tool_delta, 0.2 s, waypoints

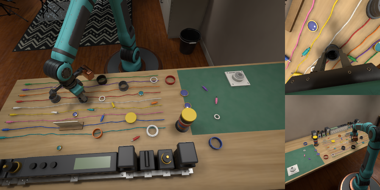R -376 641 389, 0 100 0, -80 0 60, 40. Base. Camera 1432, -4 85 52, 100 5 0

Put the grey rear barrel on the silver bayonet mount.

R498498489500500500490 B500500500
